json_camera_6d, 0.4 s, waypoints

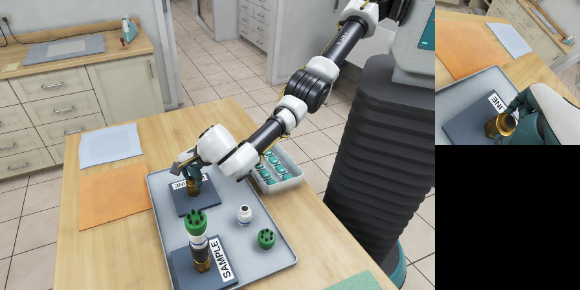R -73 105 799, 4 77 64, -65 -46 60, 20, tips 16 23 124, 15 70 125, 7 45 63, -10 43 56, -22 42 51. Base. Camera 656, -5 -77 -64
{"arm": {"position": [-0.073, 0.105, 0.799], "rotation": [-0.757, 0.442, -0.482, -0.652, -0.460, 0.603], "gripper": 0.020, "thumb": [0.016, 0.023, 0.124], "index": [0.015, 0.070, 0.125], "middle": [0.007, 0.045, 0.063], "ring": [-0.010, 0.043, 0.056], "little": [-0.022, 0.042, 0.051]}, "base": [0.000, 0.000, 0.000]}

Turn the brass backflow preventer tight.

{"arm": {"position": [-0.073, 0.105, 0.799], "rotation": [-0.587, 0.537, -0.606, -0.808, -0.346, 0.476], "gripper": 0.026, "thumb": [0.016, 0.018, 0.124], "index": [0.015, 0.075, 0.125], "middle": [0.007, 0.044, 0.063], "ring": [-0.010, 0.043, 0.055], "little": [-0.022, 0.042, 0.051]}, "base": [0.000, 0.000, 0.000]}
